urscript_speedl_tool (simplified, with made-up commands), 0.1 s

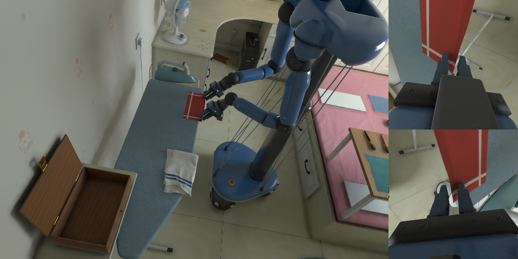R 234 1146 1287, -59 80 8, -79 -60 11, 22. L 208 1144 1102, -59 80 7, 80 60 -10, 22. Base. Camera 2036, 10 75 65, 99 -14 0

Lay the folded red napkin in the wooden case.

right: speedl(in_tool([0.000, -0.007, -0.023, -0.26, 0.05, -0.07]), a=5)
right: rq_move(169)
left: speedl(in_tool([-0.001, 0.021, -0.022, 0.26, 0.00, -0.01]), a=5)
left: rq_move(169)
set_base([0.000, 0.000, 0.00])
